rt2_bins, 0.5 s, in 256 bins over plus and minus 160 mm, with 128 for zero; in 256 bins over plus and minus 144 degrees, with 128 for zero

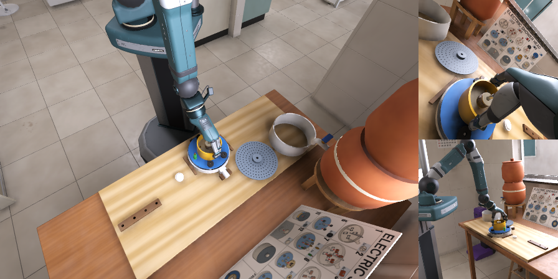R 368 345 102, -1 0 -100, 69 72 0, 89, tips 15 -5 124, 21 99 126, 4 98 125. Base. Camera 732 419 748, -51 -10 -86, -23 97 2

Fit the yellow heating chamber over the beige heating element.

0 128 128 127 128 128 128 0 128 112 126 129 140 126 128 137 128 128 128 128
